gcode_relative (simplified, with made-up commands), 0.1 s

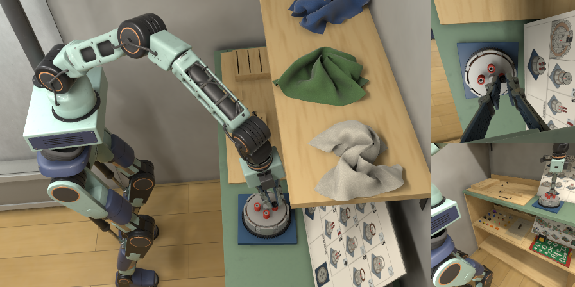R 579 -380 962, 17 0 -99, 98 13 17, 15. Base. Camera 476 -1106 2109, -2 63 -77, 99 -8 -9

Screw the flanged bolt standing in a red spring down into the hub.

G91 G1 X-0.5 Y0.3 Z-0.2 A-2.2 B0.4 C12.7 S14.7
